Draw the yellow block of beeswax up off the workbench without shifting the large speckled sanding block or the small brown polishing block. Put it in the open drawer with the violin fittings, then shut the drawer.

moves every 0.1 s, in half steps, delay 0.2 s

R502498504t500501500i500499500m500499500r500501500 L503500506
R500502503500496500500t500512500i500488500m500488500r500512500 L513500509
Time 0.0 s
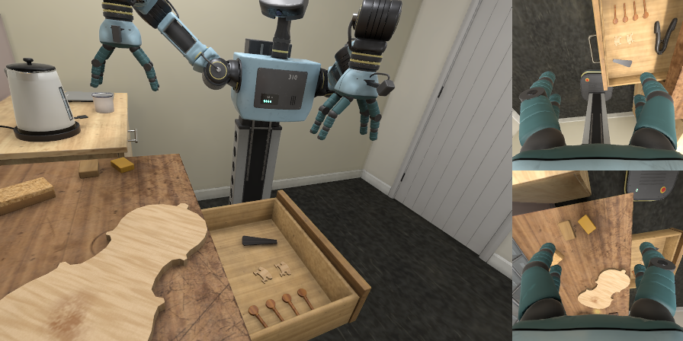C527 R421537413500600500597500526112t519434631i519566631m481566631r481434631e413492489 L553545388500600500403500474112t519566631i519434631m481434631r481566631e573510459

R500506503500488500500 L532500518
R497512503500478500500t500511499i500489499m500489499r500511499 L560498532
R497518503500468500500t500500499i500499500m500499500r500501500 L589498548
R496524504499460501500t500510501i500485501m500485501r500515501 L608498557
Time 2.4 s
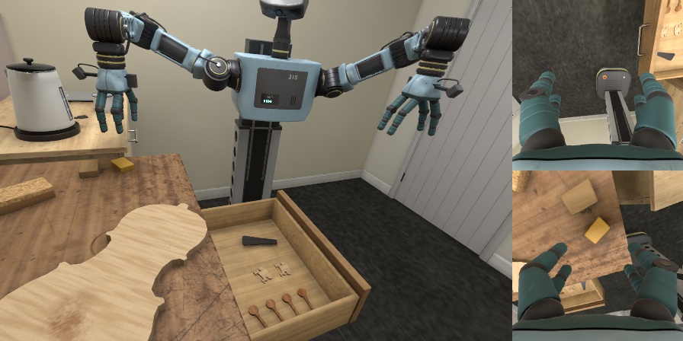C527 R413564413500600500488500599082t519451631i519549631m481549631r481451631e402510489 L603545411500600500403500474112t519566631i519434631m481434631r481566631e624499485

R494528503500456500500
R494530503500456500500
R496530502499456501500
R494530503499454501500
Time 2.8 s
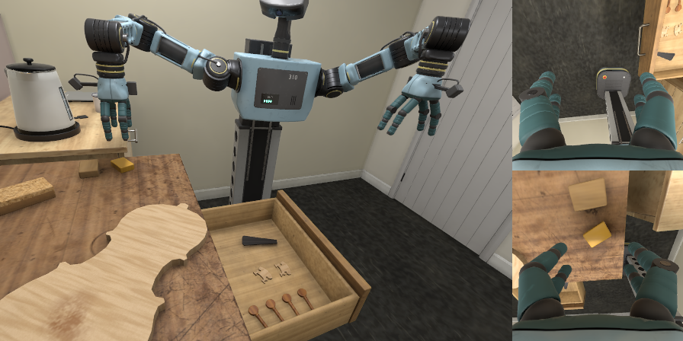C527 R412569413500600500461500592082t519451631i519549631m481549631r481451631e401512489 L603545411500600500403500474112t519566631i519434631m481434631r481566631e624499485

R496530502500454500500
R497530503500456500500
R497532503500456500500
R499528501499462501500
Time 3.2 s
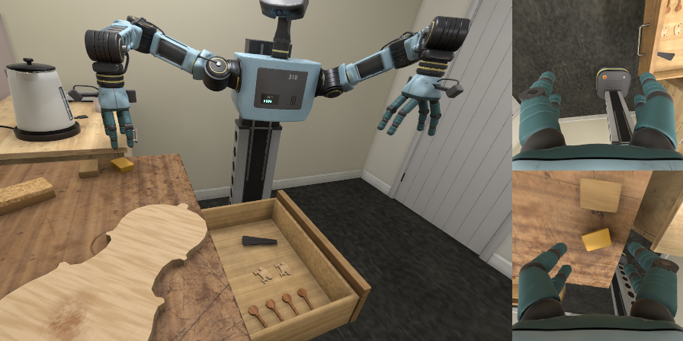C527 R411575413500600500437500578082t519451631i519549631m481549631r481451631e401513489 L603545411500600500403500474112t519566631i519434631m481434631r481566631e624499485

R500522503500470500500
R500512503500482500500
R502506504500490500500
hold
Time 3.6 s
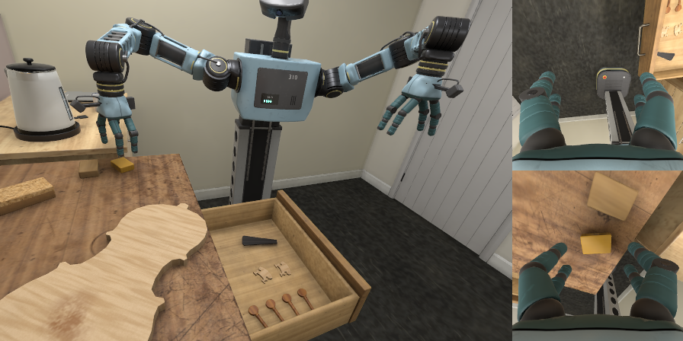C527 R411579413500600500423500564082t519451631i519549631m481549631r481451631e401514489 L603545411500600500403500474112t519566631i519434631m481434631r481566631e624499485

hold
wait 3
R500496503 L502500504
R502496504 L503498506
hold
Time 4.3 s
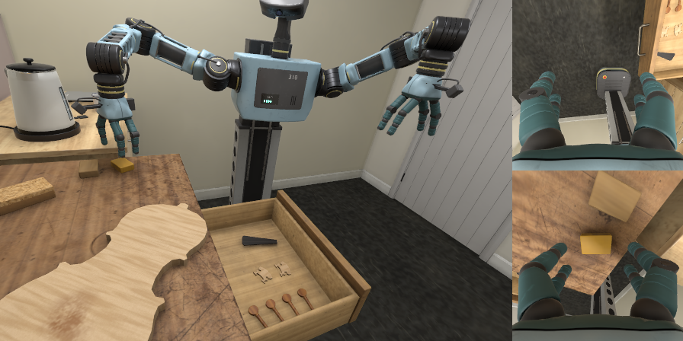C527 R411580414500600500422500563082t519451631i519549631m481549631r481451631e401514489 L603545411500600500403500474112t519566631i519434631m481434631r481566631e624500485

hold
hold
R501502501i500499500m500499500r500501500
R501520501t500502500i500496500m500496500r500504500
R503540500t500509500i500486500m500486500r500514500
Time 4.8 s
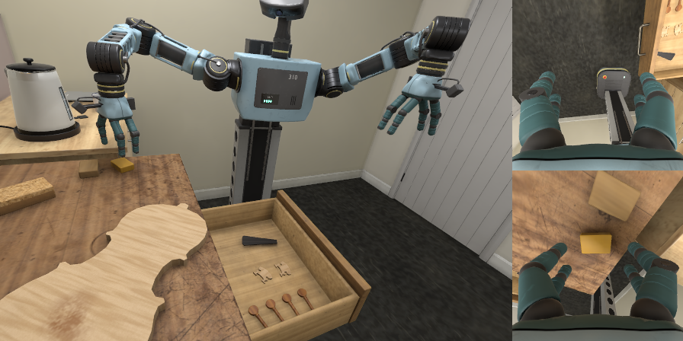C527 R411579414500600500422500563082t519451631i519549631m481549631r481451631e401514489 L603545412500600500403500474112t519566631i519434631m481434631r481566631e624499485

R501554499t500503500i500495500m500495500r500505500
R501558499t500499500i500503500m500503500r500497500
R500552500
R501540501
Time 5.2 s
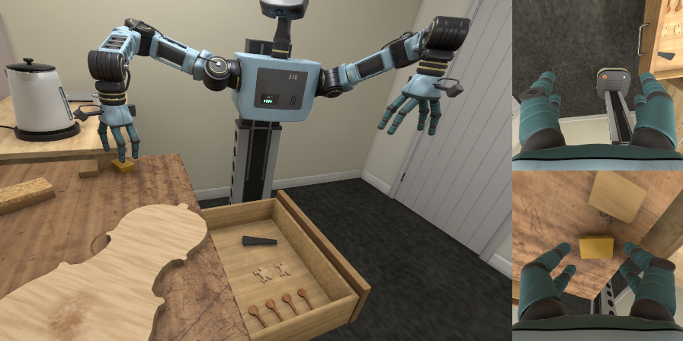C527 R411587413500600500422500563070t519456631i519541631m481541631r481459631e400516487 L603545412500600500403500474112t519566631i519434631m481434631r481566631e624499485

R502522504 L502500504
R502508504
hold
hold
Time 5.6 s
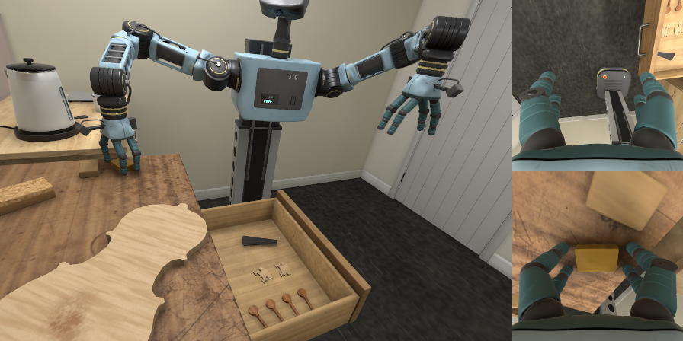C527 R411593413500600500422500563078t519453631i519547631m481547631r481453631e400517486 L603545412500600500403500474112t519566631i519434631m481434631r481566631e624499485

Rt500505500i500495500m500495500r500505500
Rt500511500i500489500m500489500r500511500
Rt500511500i500489500m500489500r500511500
Rt500500499i500499500m500499500r500501500
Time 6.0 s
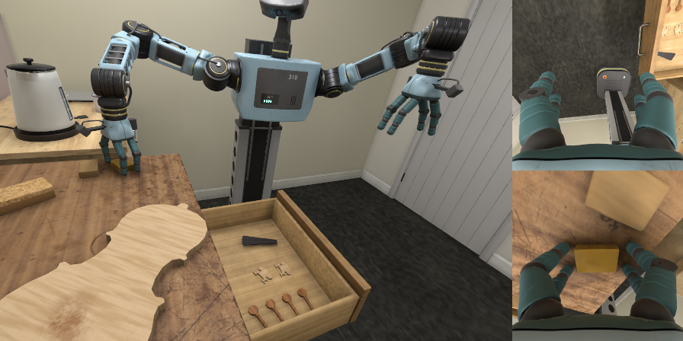C527 R411593413500600500422500563069t519458631i519543631m481543631r481457631e400517486 L603545412500600500403500474112t519566631i519434631m481434631r481566631e624499485

Rt500509498i500486498m500486498r500514498
Rt500521496i500469493m500469493r500531493
Rt500504501i500500499m500500499r500500499
Rt500509500i500485498m500485498r500515498
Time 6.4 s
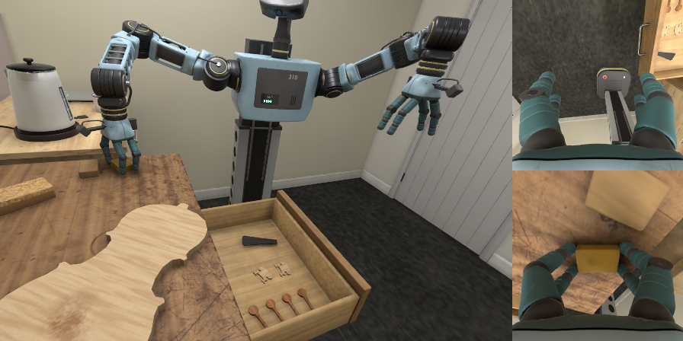C527 R411593413500600500422500563054t519465630i519535631m481535631r481465631e400517486 L603545412500600500403500474112t519566631i519434631m481434631r481566631e624499485

R501496501t500518497i500471493m500471493r500528493
R501484501t500520495i500467491m500467491r500531491
R501466501t500517496i500473493m500473493r500527493
R500444503t500514497i500477495m500477495r500522495
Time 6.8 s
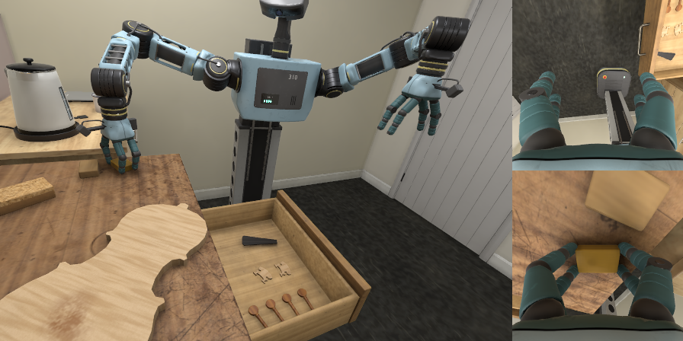C527 R411593413500600500422500563053t519466631i519535631m481535631r481465631e400517486 L603545412500600500403500474112t519566631i519434631m481434631r481566631e624499485

R502430504t500511498i500481496m500481496r500519496e501496511
R503432503t500510498i500483497m500483497r500516497
R501446501t500509499i500484498m500485498r500515498
R500468503i500485498
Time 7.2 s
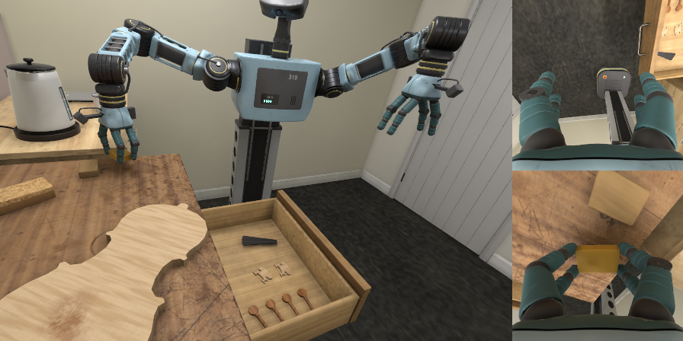C527 R411582413500600500422500563054t519465631i519535631m481535631r481465631e400515488 L603545412500600500403500474112t519566631i519434631m481434631r481566631e624500485

R500484503t500510499i500484498m500484498
Ri500483497m500483497r500517497
hold
hold
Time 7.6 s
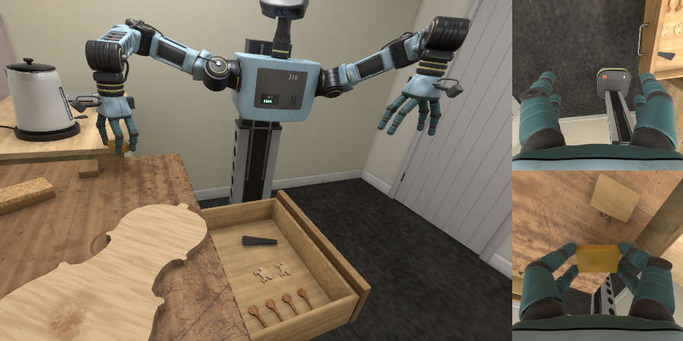C527 R411578413500600500422500563054t519465631i519536631m481535631r481465631e400515489 L603545412500600500403500474112t519566631i519434631m481434631r481566631e624500485

R522498496500498500500
R546498485500496500500
R581500471500492500500
R606500461500490500500
R622500457500488500500
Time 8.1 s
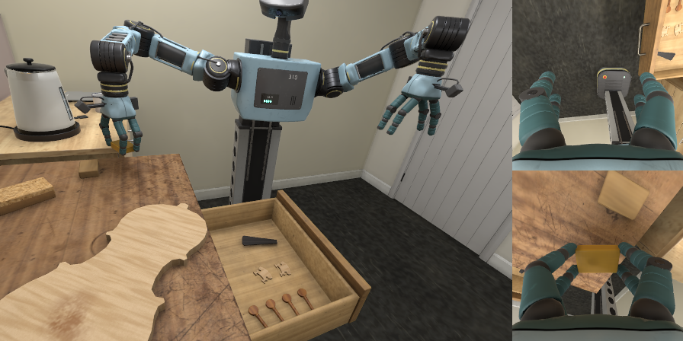C527 R417578410500600500421500561054t519465631i519536631m481535631r481465631e400517485 L603545412500600500403500474112t519566631i519434631m481434631r481566631e624500485

R627498456499488499500
R627498456499488499500
R627500456499490499500e552640383
R627500456499490499500e572606382
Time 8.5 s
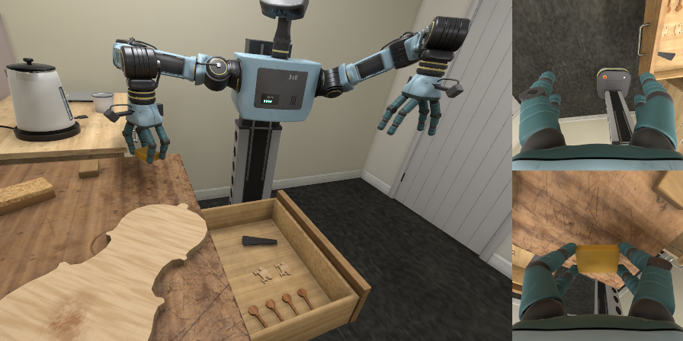C527 R441579401500600501416499554054t519465631i519536631m481535631r481465631e401535467 L603545412500600500403500474112t519566631i519434631m481434631r481566631e624499485

R631498454499488499500e580562391
R632500455500486500500e583526400
R631504457499486501500e585504409
R628516457497486500500e582490421
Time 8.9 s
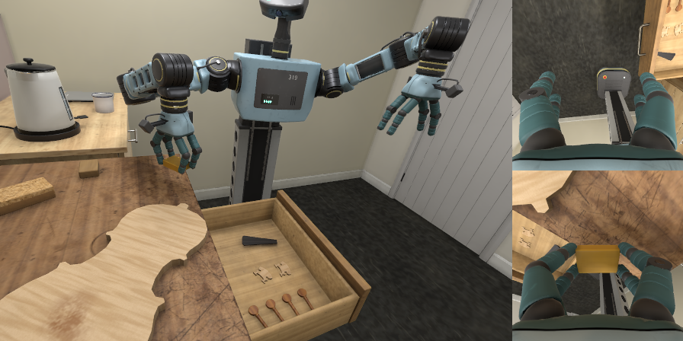C527 R461579393500600501413500549054t519465631i519536631m481535631r481465631e414549448 L603545412500600500403500474112t519566631i519434631m481434631r481566631e624500485

R622530457499486499500e580486432
R613550459499484499500e578494444
R602568462499484499500
R588590469499484499500
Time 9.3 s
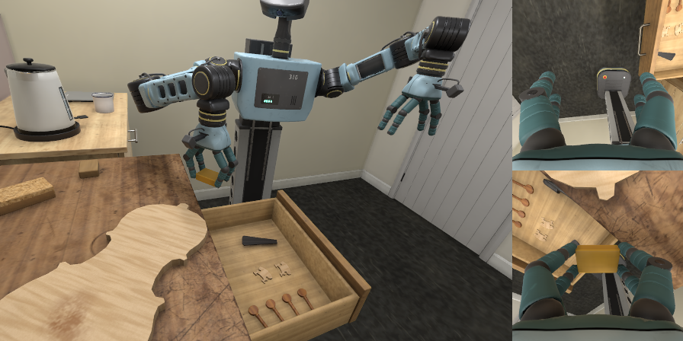C527 R483583385499600501409499542054t519465631i519536631m481535631r481465631e429548435 L603545412500600500403500474112t519566631i519434631m481434631r481566631e624499485

R571606475497484497500
R553622483497484497500
R535630488497486497500
R518636495499488499500
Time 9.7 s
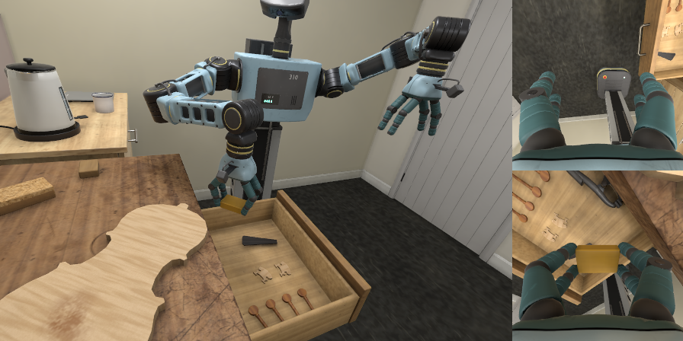C527 R497603379499600501405499531054t519465631i519536631m481535631r481465631e440553430 L603545412500600500403500474112t519566631i519434631m481434631r481566631e624499485

R506634500499490499500
R499624501
R496608504
R494578503
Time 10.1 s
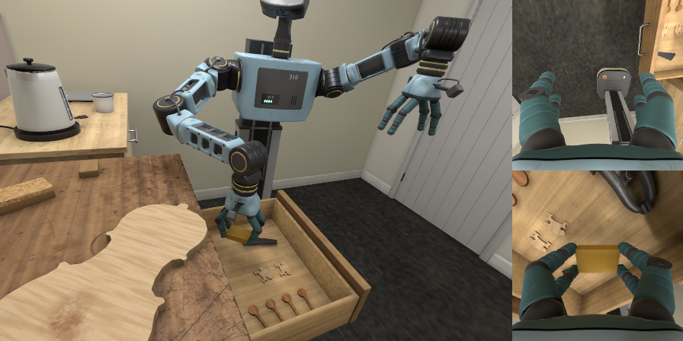C527 R500626379499600501403499526054t519465631i519536631m481535631r481465631e444561431 L603545412500600500403500474112t519566631i519434631m481434631r481566631e624499485

R494552503
R497534503
R497526503
hold
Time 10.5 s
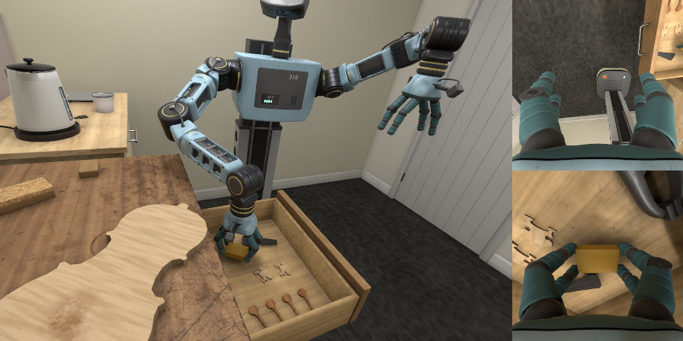C527 R499635379499600500403499526054t519465631i519536631m481535631r481465631e446565432 L603545412500600500403500474112t519566631i519434631m481434631r481566631e624499485

hold
hold
R499502501t500505499i500491499m500491499r500508499
Rt500501500i500501500m500501500r500501500
Rt500498500i500502500m500502500r500498500
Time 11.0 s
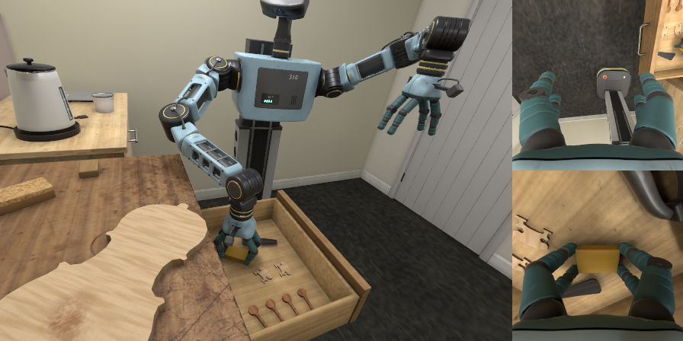C527 R499636379500600500403500526056t519464631i519536631m481536631r481464631e447565432 L603545412500600500403500474112t519566631i519434631m481434631r481566631e624499485

Rt500496500i500504500m500504500r500496500
Rt500492500i500507500m500507500r500492500
hold
Ri500504500r500493500
Rr500495500
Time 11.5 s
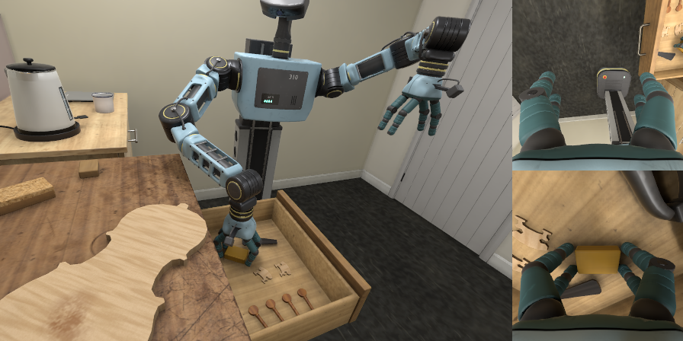C527 R499637379500600500403500526069t519457631i519542631m481542631r481458631e447566432 L603545412500600500403500474112t519566631i519434631m481434631r481566631e624499485

R499488501r500498500
R499468501r500501500
R506440508500502500500
R518412519500506500500
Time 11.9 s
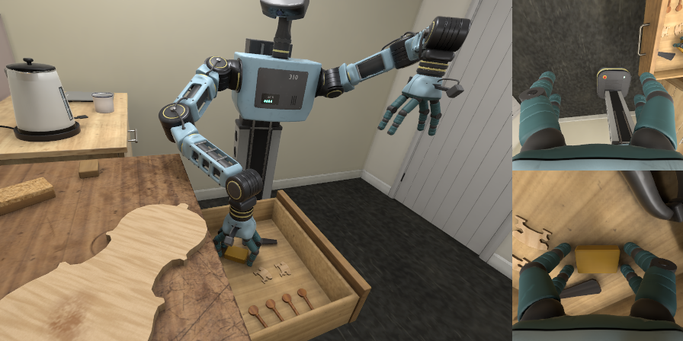C527 R499635379500600500403500526071t519456631i519544631m481544631r481455631e446565432 L603545412500600500403500474112t519566631i519434631m481434631r481566631e624499485

R531394528499510501500
R539386535499514501500
R552390544497520503500
R564400555497526503500
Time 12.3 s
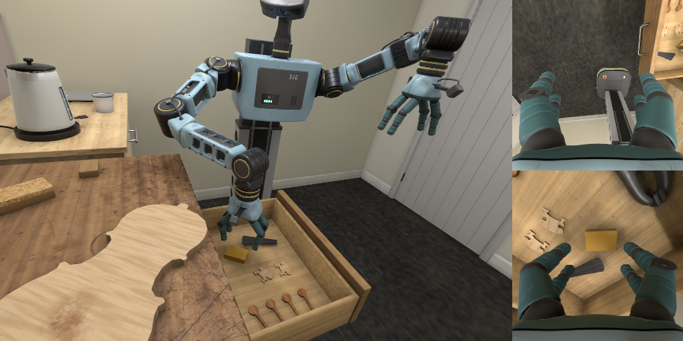C527 R504616383499600499405500532071t519456631i519544631m481544631r481456631e444560431 L603545412500600500403500474112t519566631i519434631m481434631r481566631e624499485

R580422567496532504500
R591446575495536506500
R600468583495540506500
R603484586495542506500e586500486
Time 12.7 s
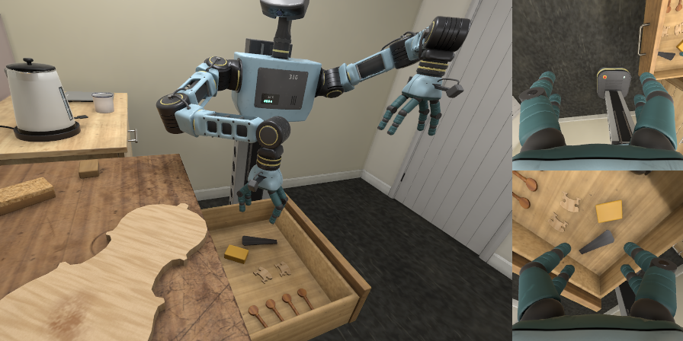C527 R516604393497600496412499547071t519456631i519544631m481544631r481456631e450557428 L603545412500600500403500474112t519566631i519434631m481434631r481566631e624499485

R605494587495542506500e589484486
R603498586495544506500e596476490
R603500586493544505500e602472495
R602502584493544505500e606476505
